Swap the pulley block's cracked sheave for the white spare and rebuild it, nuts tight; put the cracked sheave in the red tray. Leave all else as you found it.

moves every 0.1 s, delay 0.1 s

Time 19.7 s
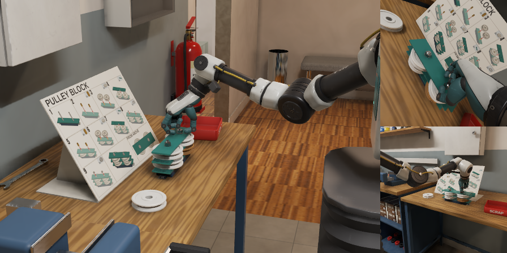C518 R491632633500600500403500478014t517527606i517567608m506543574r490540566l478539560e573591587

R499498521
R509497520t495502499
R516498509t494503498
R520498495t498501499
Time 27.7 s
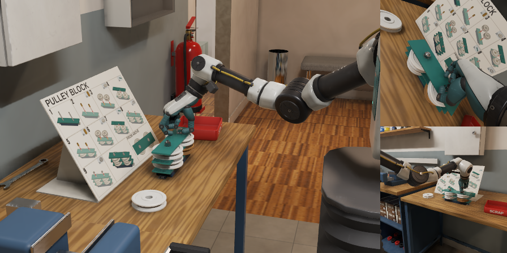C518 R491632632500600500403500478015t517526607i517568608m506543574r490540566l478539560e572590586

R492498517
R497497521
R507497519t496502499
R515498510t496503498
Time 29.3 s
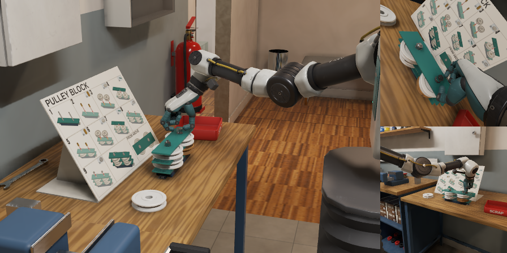C518 R492632641500600500403500478014t517526606i517567607m506543574r490540566l478539560e566580589

R510497475t501500500
R502497478t501500500
R497496492i501495499
R492495504i500499500
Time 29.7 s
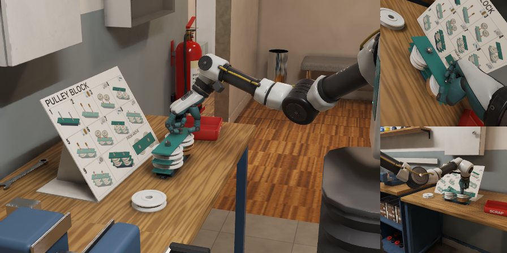C518 R495632634500600500403500478014t517527606i517567607m506543574r490540566l478539560e576591588

R491495507
R494496505
hold
hold
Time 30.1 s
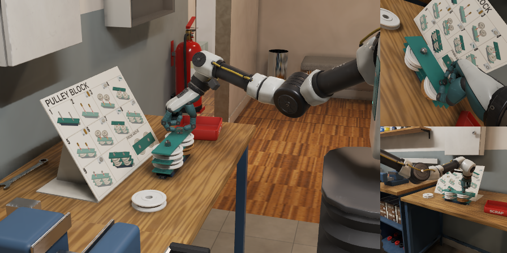C518 R492631637500600500403500478014t517527606i517567607m506543574r490540566l478539560e571587588

hold
hold
Rt500504500i500495500
hold
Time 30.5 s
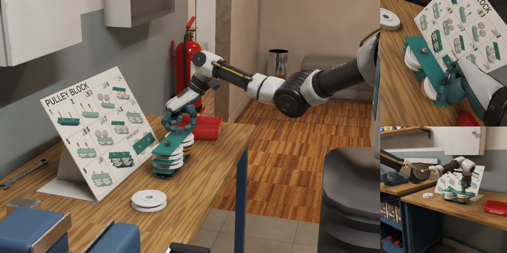C518 R492631637500600500403500478012t517527606i517566608m506543574r490540566l478539560e571587588

Rt500504500i501495500
Ri501495500
Rt500502500i501495500
Rt500499500i499500500
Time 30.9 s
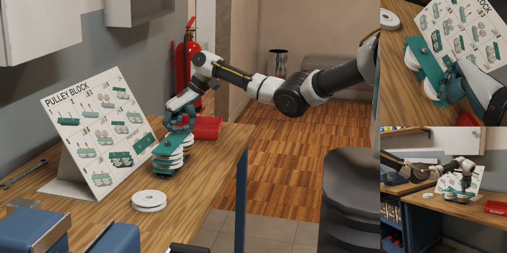C518 R492631637500600500403500478006t517531607i518561608m506543574r490540566l478539560e571587588

Rt500501498i500497498m500500499r500500499l501500499
R501498499t501505497i501494496m500500497r500500497l501500497
Rt501508496i502492495
Rt501507497m500500497r500500497l501500497
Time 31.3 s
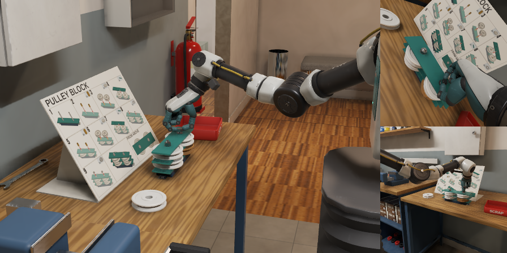C518 R492631637500600500403500477005t518532605i518560607m506543572r490540564l479539558e571587588

Rt500508497i501490496m500500497r500500497
Ri501490496m500500497r500500497l500500498
R501498498500499500500m500500497r500500497l500500498
R501497498500496500500i502490495m500500497r500500497l500500498
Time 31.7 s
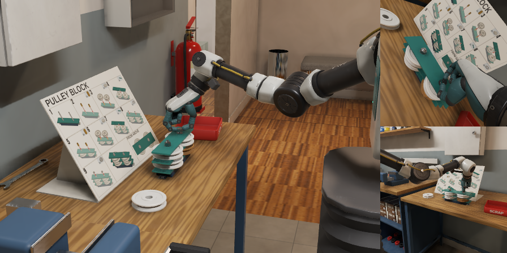C518 R492631637500600500403500477005t518532606i518560608m506543568r490540560l479539554e571587588

R501497498500492500500
R501497499500490500500m500500497r500501498l500501498
R501496498500490500500
R501496498501490500500
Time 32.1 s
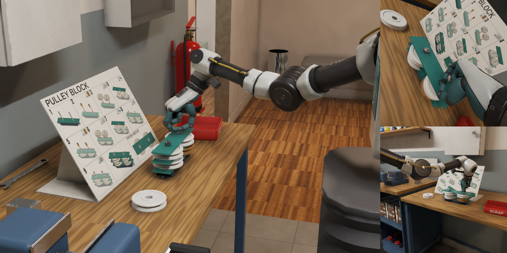C518 R492631637500600500406500465005t518532606i518560608m506544564r491541557l479540552e567581589

R501495498501491501500m500501498r499501499l500501499
R501492498
R503489499
R510487501500501500500m500501500r500501499
